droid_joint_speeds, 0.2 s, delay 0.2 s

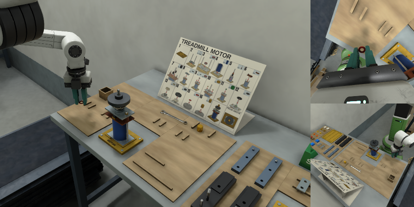R joints -98 77 114 116 -67 -76 111, 591 204 94, 0 0 -100, 71 -70 0, 21. Torso joints 520. Base. Camera 112 -620 686, 63 56 -55, 68 -73 3

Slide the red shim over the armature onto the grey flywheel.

[0.45, 0.06, -0.40, 0.40, -0.25, -0.40, -0.72, 0.82, 0.000, 0.000, 0.000, 0.00]
